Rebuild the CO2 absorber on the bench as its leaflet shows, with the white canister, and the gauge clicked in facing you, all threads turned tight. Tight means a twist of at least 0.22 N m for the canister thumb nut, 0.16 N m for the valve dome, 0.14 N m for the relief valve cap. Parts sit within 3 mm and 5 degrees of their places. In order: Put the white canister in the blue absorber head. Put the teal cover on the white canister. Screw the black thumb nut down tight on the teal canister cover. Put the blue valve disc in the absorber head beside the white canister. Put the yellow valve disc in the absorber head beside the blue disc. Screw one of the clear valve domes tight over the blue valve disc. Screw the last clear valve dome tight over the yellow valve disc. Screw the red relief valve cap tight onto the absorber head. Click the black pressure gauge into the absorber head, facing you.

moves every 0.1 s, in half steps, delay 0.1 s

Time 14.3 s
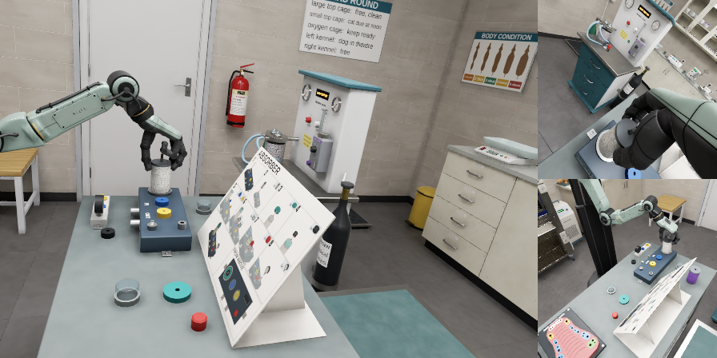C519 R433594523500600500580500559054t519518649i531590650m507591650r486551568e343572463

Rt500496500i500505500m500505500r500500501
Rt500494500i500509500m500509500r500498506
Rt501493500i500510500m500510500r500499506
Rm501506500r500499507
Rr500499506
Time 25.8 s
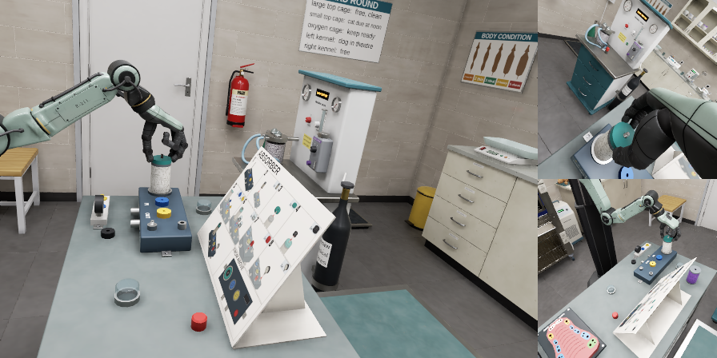C519 R434588523501600500580500560050t520518649i531587650m507587650r486552568e346571464

Rt500501500i500501500m500501500
Rt500499500i500501500m500501500
Rt500496500i500506500m500505500r500500501
Rt500493500i500511500m500511500r500498505
Rt500493500i500510500m500511500r500497508
Rt500497500m501506500r500497508
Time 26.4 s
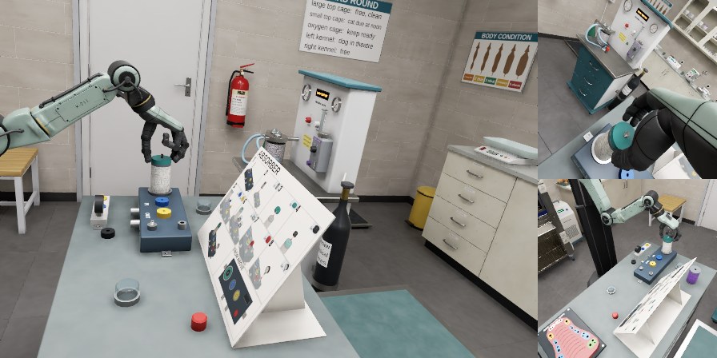C519 R434588523501600500580500560067t520512649i531598650m508598650r487550573e346571464

Rt500501500r500499506
hold
Rr500500502
hold
R500492500r500500501
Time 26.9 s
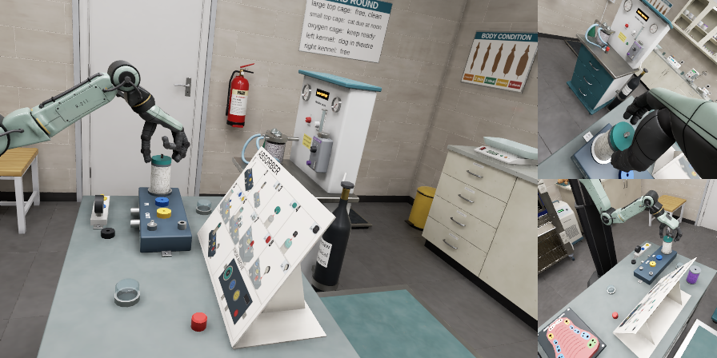C519 R434588523501600500580500560068t520513649i531600650m508600650r487548579e346571464

R500478500
R500462500
R500448500
R499448494500502500500
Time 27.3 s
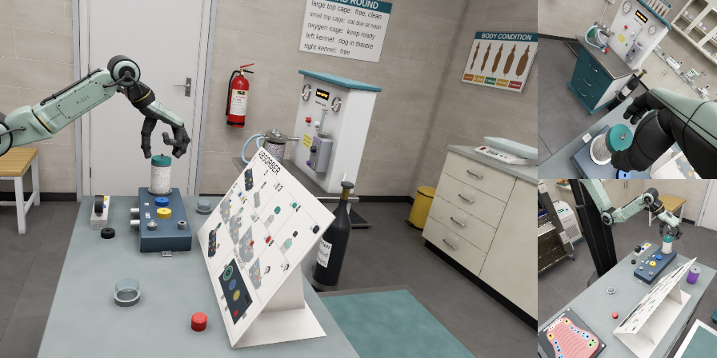C519 R433582523501600500580500560068t520513649i531600650m508600650r487548580e348569466

R496464485500506500500
R490486470502512501500
R484504454502520501500
R480516439500528500500
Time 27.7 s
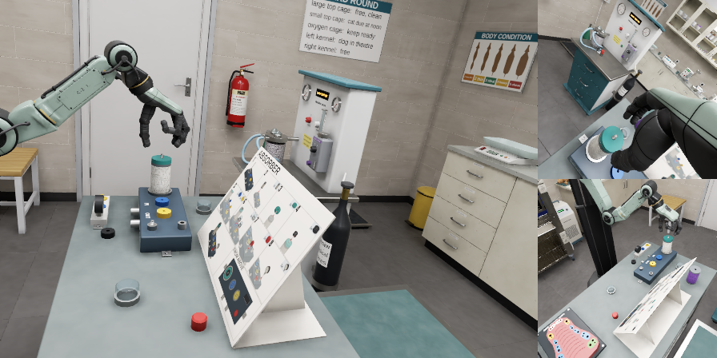C519 R432575520501600500583499556068t520513649i531600650m508600650r487548580e349569465

R474524424500534500500
R471528414499538502500
R470528409499540502500
R471528407499540502500
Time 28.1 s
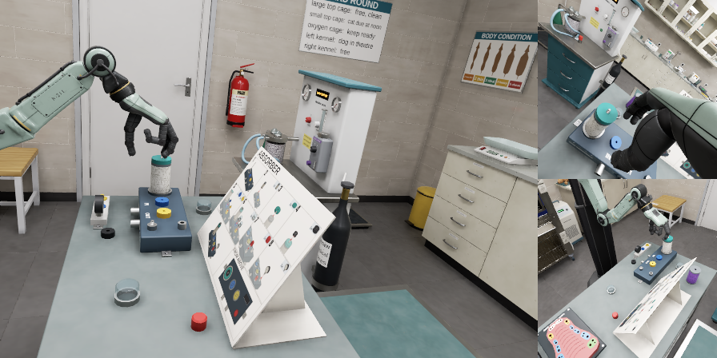C519 R426581501500600501596499530068t520513649i531600650m508600650r487548580e335575456

R471530407497540500500
R470532409497542500500
R470538412499540502500
R473556421499536502500
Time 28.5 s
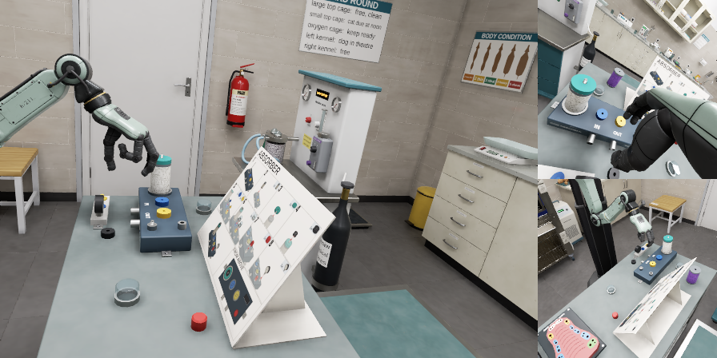C519 R421587483500600501600500502068t520513649i531600650m508600650r487548580e324578450

R478578432497530500500
R484592451497522500500
R490590473498512499500
R497574488498506499500
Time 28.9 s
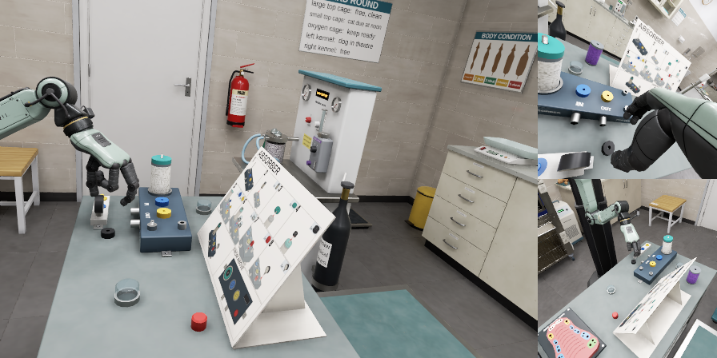C519 R415604468500600501598500479068t520513649i531600650m508600650r487548580e308579444

R500552497
R500530500500500500500
hold
hold
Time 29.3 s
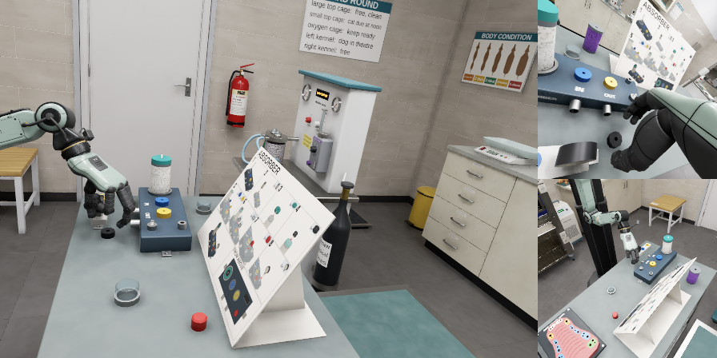C519 R415614467500600500597500477068t520513649i531600650m508600650r487548580e306579443

hold
hold
R502510501t500502500i500499500m500498500
R502520501t500505500i500495500m500494500
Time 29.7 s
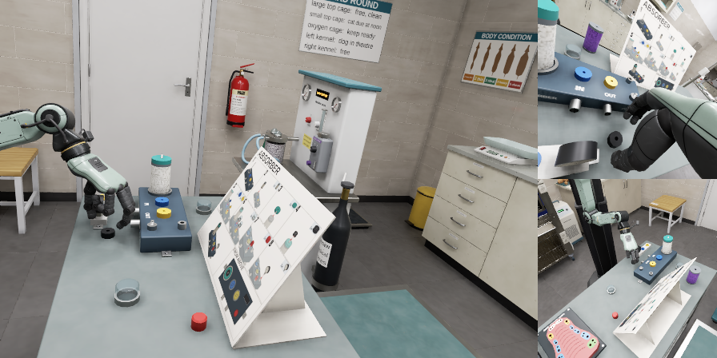C519 R415614467500600500597500477068t520513649i531600650m508599650r487548580e306579443

R500530503t500508500i500492500m500491500
R500536503t499504500i500494500m500495500
R502532501t499504500i500495500m500495500
R500522500t500503500i500496500
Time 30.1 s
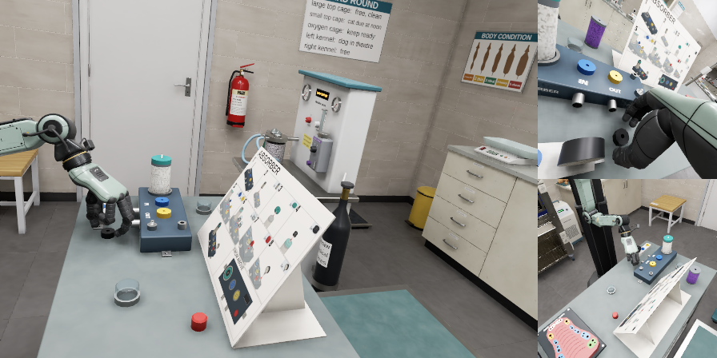C519 R416621467500600500597500477054t519519649i531593650m508592650r487548580e305579443

R500512500t500504500
Rm500498500
Rt501510498i499494499m500495498r500500498
Rt500501500i500499500m499500500r500500501
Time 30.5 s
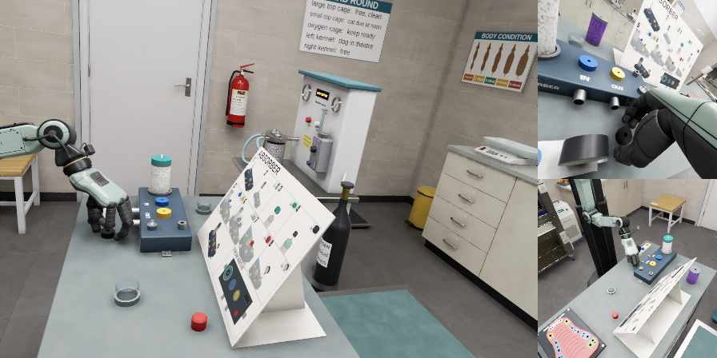C519 R416624467500600500597500477046t519523649i531589650m508588650r487548580e304579442

Rt500499500i500499500m500499500r500500501
Rt499501501i500497500m500497501r500500501
Rt500504500i500495500
Rt500505500i500495500m500495500
Rt500505500i500496500m500495500
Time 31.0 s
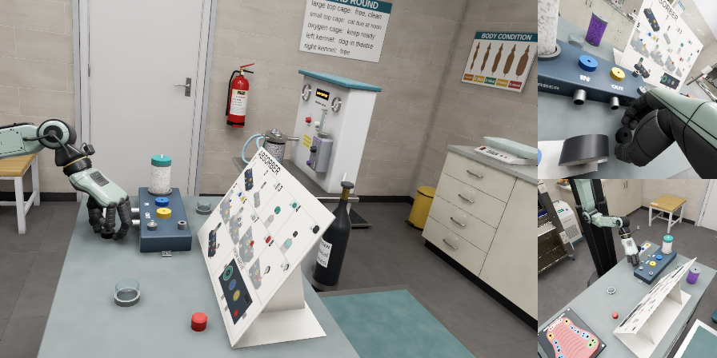C519 R416624467500600500597500477036t520528649i530583650m508583650r487548580e304579442

Rt500504500i500495500m500495500
Rt500504500i500495500m500495500
Rt500499500i500495500m500499500
Rt500501500i500499500m500499500
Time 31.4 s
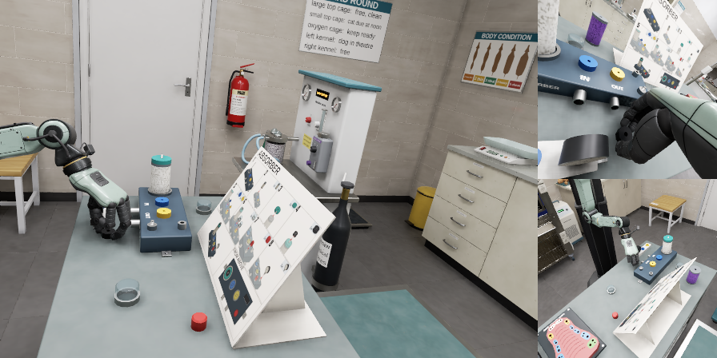C519 R416624467500600500597500477028t520532649i531578650m508579650r487548580e304579442

Rt501511498i500497499m500495498r500500498
Rt502520495i499494498m500492497r500500496
Rt501516496
R500498500t501517495i499492497m499491496r500500496
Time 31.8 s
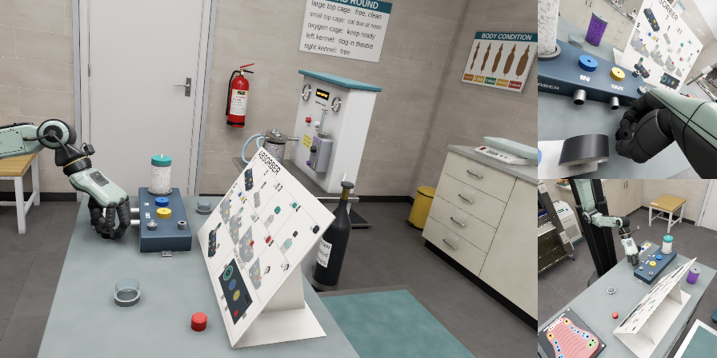C519 R416624467500600500597500477025t520534649i531577650m508578650r487549577e304579442

R500484500r500500497
R500464500t501517495r500500497
R500436500i498492498r500501497
R500410500t501518495m500491497r500501497
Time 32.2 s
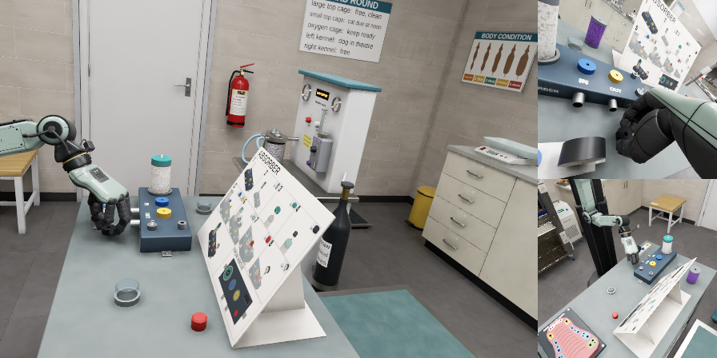C519 R416620467500600500597500477024t520534648i531577649m508577649r487549574e305579443

R504390505499494502500t501519495i498490498r500501497
R505386514499484502500t501522493i499489497m500489496r500501497
R509404529500468500500t501523492i499488496r500501497
R514430542500452500500r500501498
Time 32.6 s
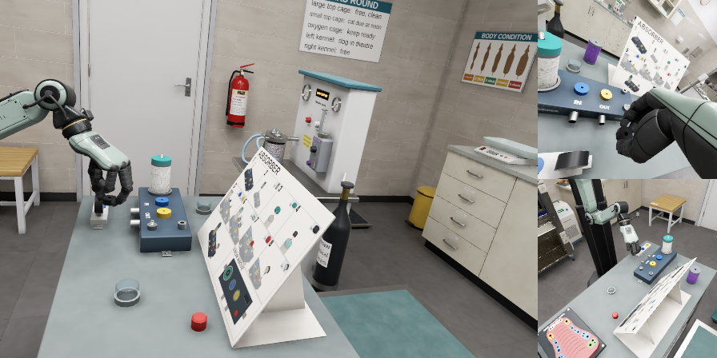C519 R416595469501600500599499486024t520535648i531577650m508577650r486550569e315579446

R518456553499440502500t502523493r500501499
R520472557499434502500
R521480560502432501500
R520482561502432501500
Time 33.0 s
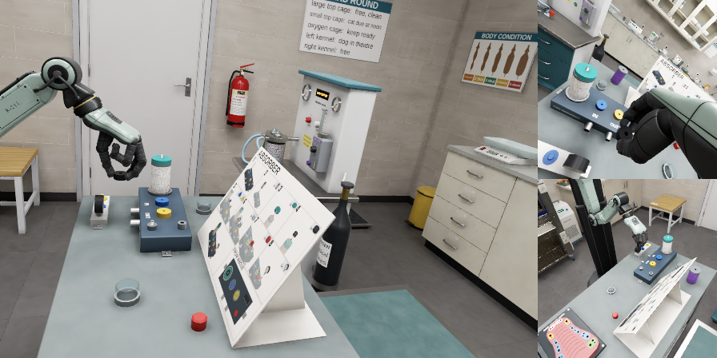C519 R419586479500600499597500525023t519535648i531576649m508577650r486551568e323578448

R520482561503430500500
R520480561503430500500
R521480560502432501500
R521482560502432501500
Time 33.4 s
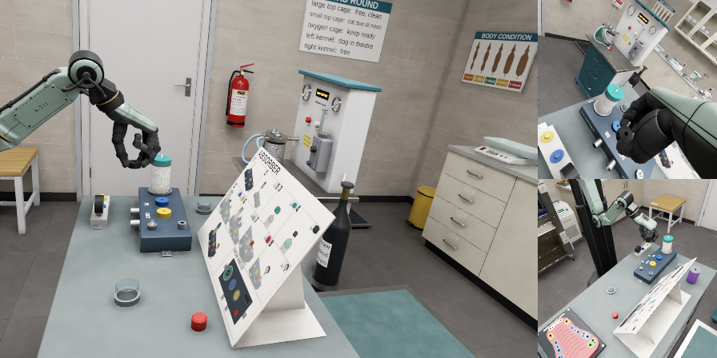C519 R423582493501600499571500570023t519535648i531576649m508577650r486551568e337575451

R521482563502432501500
R521480563502430501500
R520480561502432501500
R520482561502432501500
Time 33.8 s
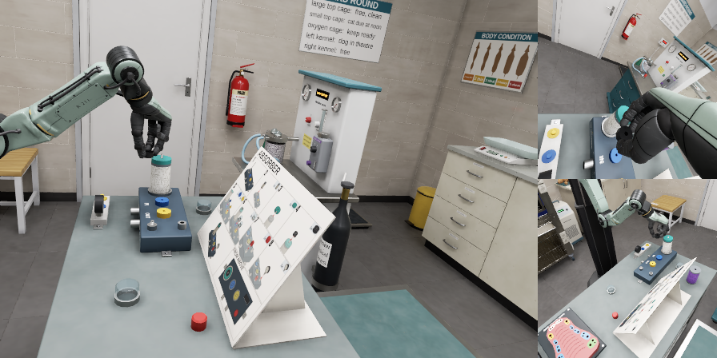C519 R428578506500600499527501596023t519535648i531576649m508577650r486551568e355568457

R518482557502436501500
R517484552503442500500
R513498539503454500500
R509510529500466500500
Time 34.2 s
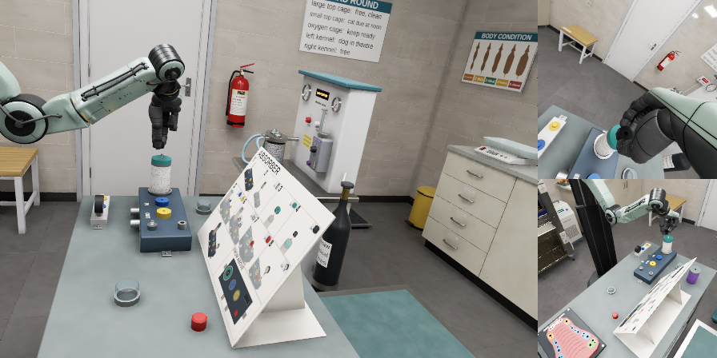C519 R432575520500600500474500597023t519535648i531576649m508577650r486551568e373554467

R504522515500482500500
R501528506
R500520500
R500506500
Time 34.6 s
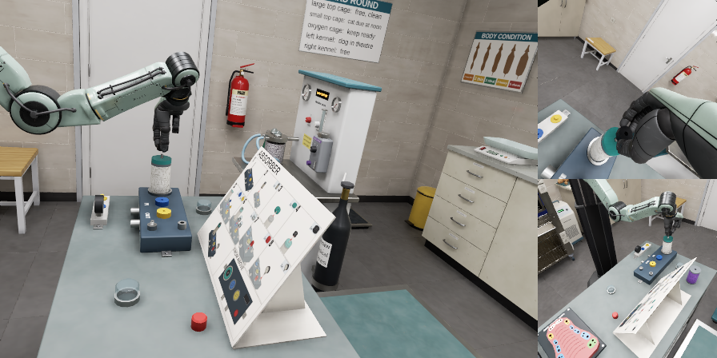C519 R433580523500600500463500593023t519535648i531576649m508577650r486551568e374553468

R500502500500500500500
hold
hold
R500504497501500498500
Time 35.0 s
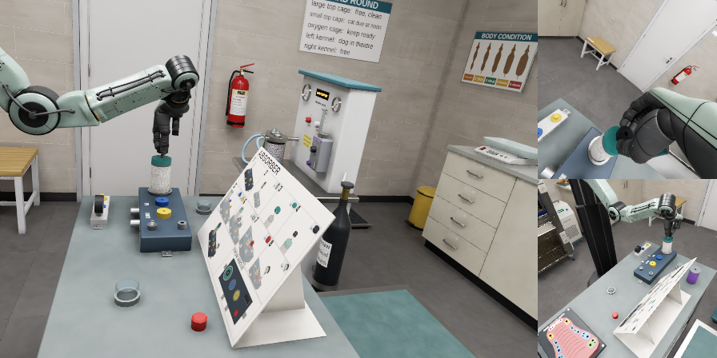C519 R433580523500600500463500593023t519535648i531576649m508577650r486551568e374553468

R500508493
R499510494
R500510497502500501500
hold
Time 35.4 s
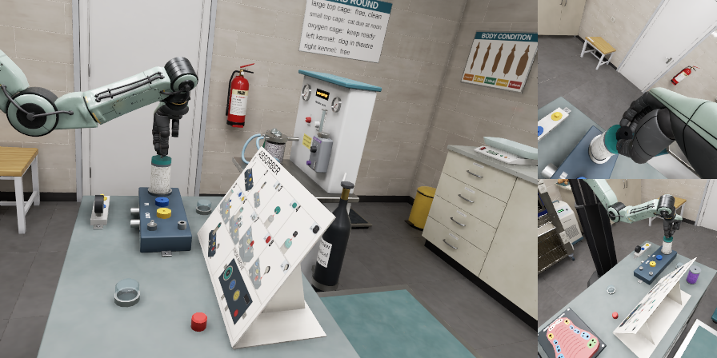C519 R433582522500600501463500593023t519535648i531576649m508577650r486551568e374554468

R500502500
hold
Rt504523493i497488497
hold
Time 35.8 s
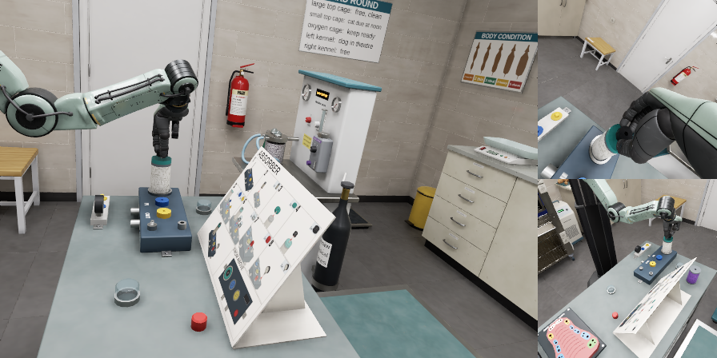C519 R433582522500600501463499593023t519535648i531576649m508577650r486551568e373554467

R500506500
R500512500500502500500
R500508500500514500500
R498504499500532500500
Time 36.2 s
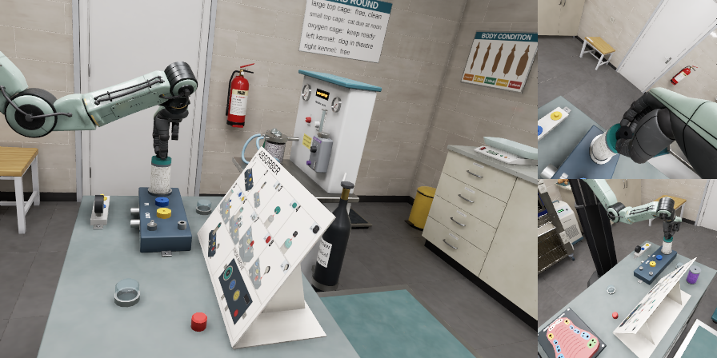C519 R433584522500600501464499593024t521534648i530577650m508577649r486551568e373554467

R498504499500552500500
R500504500500566500500t501523493i498488496
R500502500500574500500
R500500500500570500500
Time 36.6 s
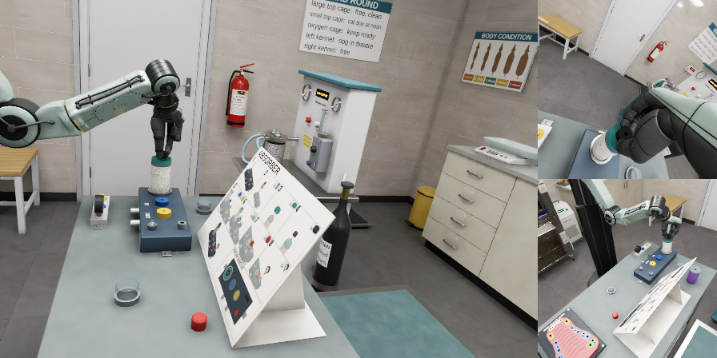C519 R433584522500600501505499600023t520534648i530577650m508577649r486551568e365561464

R500500500501544498500
hold
hold
R499498509497500500500t502517495i499491497m500492497
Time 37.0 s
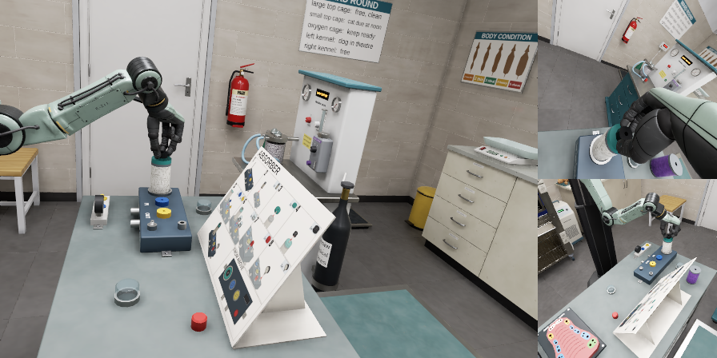C519 R433584522501600502531498595024t520534648i530577650m508577650r486551568e357566463

R496496519496500502500t500506499i500497499m500497499
R494496528t500501500i500501500m500501500
R491498536t501502499
R492500539t502505499i500504501m500503501
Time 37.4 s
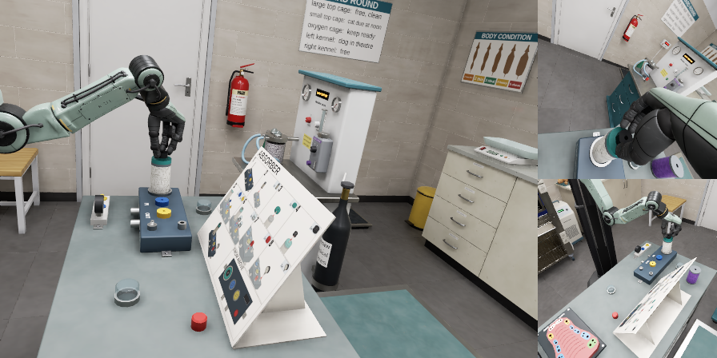C519 R432583526500600500531500595034t518523650i530576649m508577649r486551568e358565465

R495500541m500502500
R506500536t500510498i500504500m500504500
R516502529t497507498i500507500m500507500r500499503
R523500519t495500498i500509500m500509500r500498507
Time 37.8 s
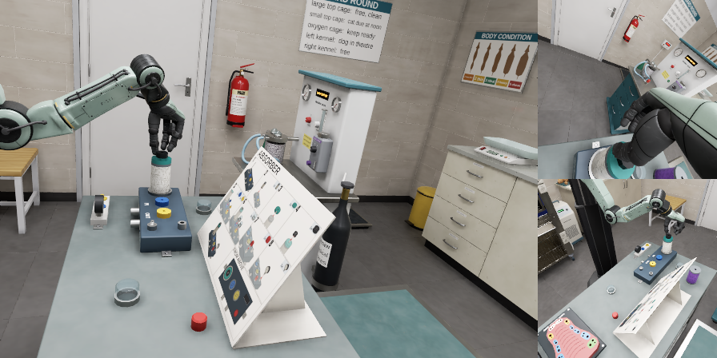C519 R431583532500600500531500595034t524527649i530580650m508580650r486551568e358564468

R525498511t494497499i500507500r500497508
R525498503t493495500r500499507
R528500496t492494501r500500505
R528502486t492493501r500500503
